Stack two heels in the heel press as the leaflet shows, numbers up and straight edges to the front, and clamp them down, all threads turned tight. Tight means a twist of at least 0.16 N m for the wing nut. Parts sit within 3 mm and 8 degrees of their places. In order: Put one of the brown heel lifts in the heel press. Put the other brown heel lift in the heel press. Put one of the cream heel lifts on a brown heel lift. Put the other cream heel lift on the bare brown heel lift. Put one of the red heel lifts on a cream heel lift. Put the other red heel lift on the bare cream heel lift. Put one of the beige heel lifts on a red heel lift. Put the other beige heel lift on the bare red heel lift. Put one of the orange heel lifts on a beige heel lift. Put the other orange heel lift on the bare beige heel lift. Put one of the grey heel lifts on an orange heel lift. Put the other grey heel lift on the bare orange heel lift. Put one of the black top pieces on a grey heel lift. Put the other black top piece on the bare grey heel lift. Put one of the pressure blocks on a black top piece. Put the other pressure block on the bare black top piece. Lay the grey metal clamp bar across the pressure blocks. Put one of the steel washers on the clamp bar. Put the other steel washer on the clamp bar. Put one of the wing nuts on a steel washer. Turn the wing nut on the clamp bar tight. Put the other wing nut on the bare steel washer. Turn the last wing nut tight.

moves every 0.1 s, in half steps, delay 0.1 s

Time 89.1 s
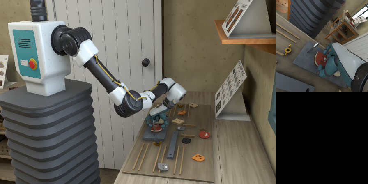C520 R519667571500600500403500522029t516517607i516577608m506545562r490542556l478542551e486610516

Rt499497501i500503501
hold
hold
hold
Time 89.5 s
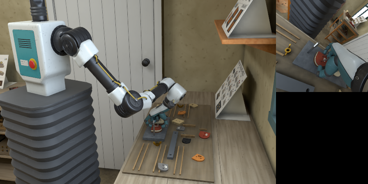C520 R518667571500600500403500522032t515515608i516579609m506545562r490542556l478542551e486610516

R497494500
R497490500
R498484499
R500478500m500499505r500499504l500500502
R499466502m500499506l501498505
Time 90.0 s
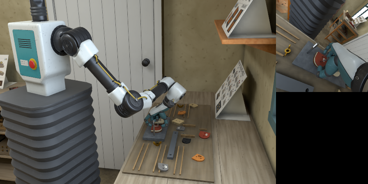C520 R518665571500600500403500522033t515515608i516580609m506545562r490542556l478542551e487609515

R499456502500502500500m500500506r501497505l500499503
R508456496500510500500i499499500m500500506r500499505l501498505
R522462493500520503500m500500505r500499505
R541472490501536506500m500499504r500501503
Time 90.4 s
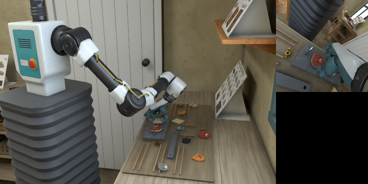C520 R520657571500600500404500527032t515515608i516579609m506544571r490540563l478540557e491605510

R557478489501550506500r500500502l500500502
R570482483501564506500m500500501
R577484481503572507500m500500501
R581488479504574508500
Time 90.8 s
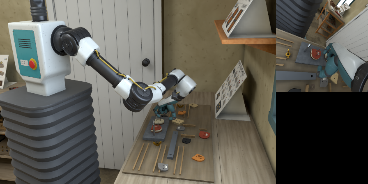C520 R531653569496600501418496557032t515515608i516579609m506544574r490540566l478539559e497597504

R583492480505576506500
R583496480507576505500
R581500479507576505500
R581506479508576503500
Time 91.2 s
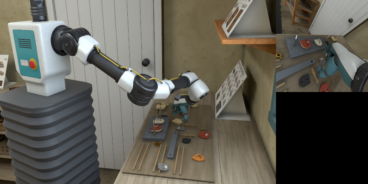C520 R549652564493599508460490591032t515515608i516579609m506544574r490540566l478539559e501587496

R578512479508574503500
R575518480507572500500
R569524482506566499500
R556530486506554499500
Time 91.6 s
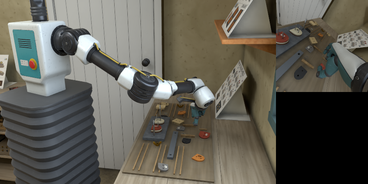C520 R566655560496599516514484598032t515515608i516579609m506544574r490540566l478539559e501584492

R543534491506544499500
R526536494504530498500
R511530498500516497500
R502518501
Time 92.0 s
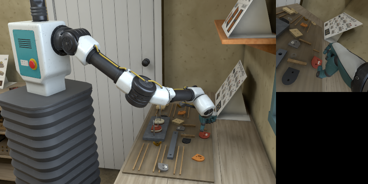C520 R577662557502598521545481587032t515515608i516579609m506544574r490540566l478539559e499589495

hold
hold
hold
hold
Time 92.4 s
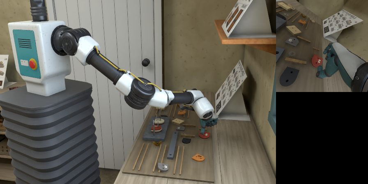C520 R578664557503598520547481586032t515515608i516579609m506544574r490540566l478539559e498592497

hold
R496494502
hold
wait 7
R498518506502498497500
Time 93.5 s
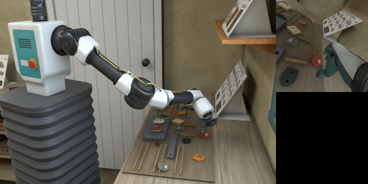C520 R577664557503598520547481586032t515515608i516579609m506544574r490540566l478539559e498592496

R499540509503496495500
R498546510
R499534509
R498520506
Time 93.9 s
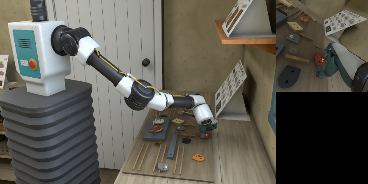C520 R578673559505598521545479587032t515515608i516579609m506544574r490540566l478539559e498596505

R495508504
hold
hold
Rt501500500
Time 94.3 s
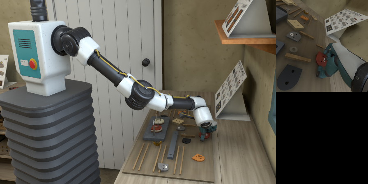C520 R578674560505598521545479587032t515515608i516579609m506544574r490540566l478539559e498597507

Rt501504499i501496499
Rt501505499
Rt501504499
Rt500501500i499500500
Rt500503500i500498499m500500497r500501498l501500498
Rr500500497
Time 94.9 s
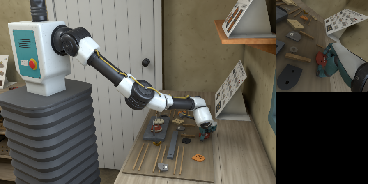C520 R578674559505598521545479587029t516517607i516577608m506544574r490540566l478539559e498597507

Rt501504499i501496498m500500497r500500497l501500497
Rt501505498i501495499m500500497r500500497
Rm500500497r500500497l500500498
Rt500506499m500500497r500500497l500500498
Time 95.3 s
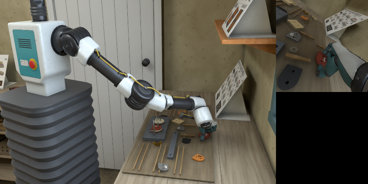C520 R578674559505598521545479587028t516517607i516577608m506544570r490540562l479539556e498597507

Rm500500497r500500497l500500498
Ri501494499m500500497l501501498
Rm500500497r500501498l500501498
hold
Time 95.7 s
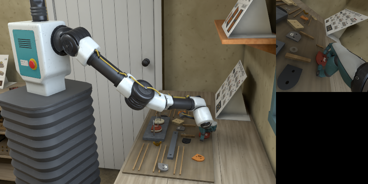C520 R578674559505598521545479587028t516517607i517577608m506544565r490541558l479540553e498597507

Ri500494498m500501498r500501498l500501498
R497496500
R497492500
R497488500m500501499r499501499l500501499
R497484500
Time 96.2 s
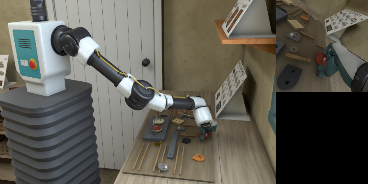C520 R578674560505598521545479587028t516517607i516577608m506545564r490541557l479541551e498597507

R497480500
R497470500492500501500
R497460505482500505500
R495456507473500508500
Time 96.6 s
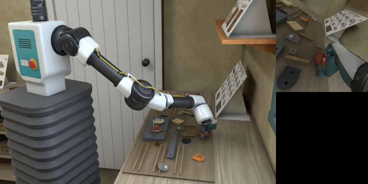C520 R578671559504598519545481587029t516517607i516576608m506545563r490542556l478542551e498596504

R498460506468500507500
R499472504479500502500
R498488503492500501500
hold
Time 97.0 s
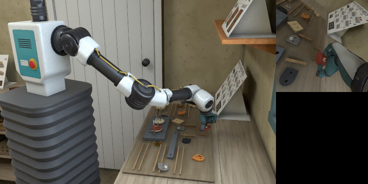C520 R578664560500600501545499589029t516517607i516576608m506546563r490542556l478542551e498595504

hold
hold
hold
B502500500
B509501500
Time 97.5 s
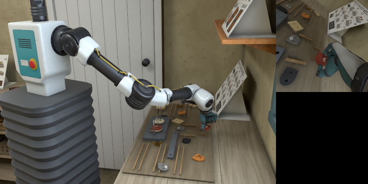C520 R578664560500600500545500589029t516517607i516576608m506546563r490542556l478542551e498595504

R497496500 B519503499
B530504499
B537505499
B543506499
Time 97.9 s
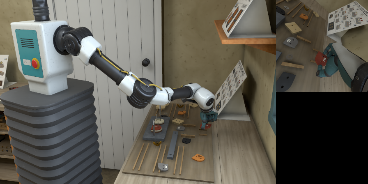C520 R580663565500600501545499589029t516517607i516576608m506546563r490542556l478542551e501595511

B545506499
B545506499
B541505499
B537505499
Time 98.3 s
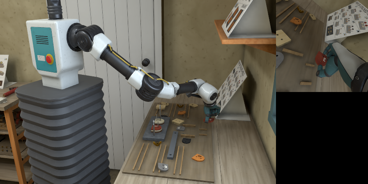C520 R589664583500600500545500589029t516517607i516576608m506546563r490542556l478542551e509595527

B530504499
R497494498 B520503499
B511501499
hold
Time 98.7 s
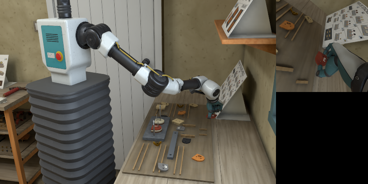C520 R595664595499600500546500589029t516517607i516576608m506546563r490542556l478542551e515595539

hold
hold
hold
hold
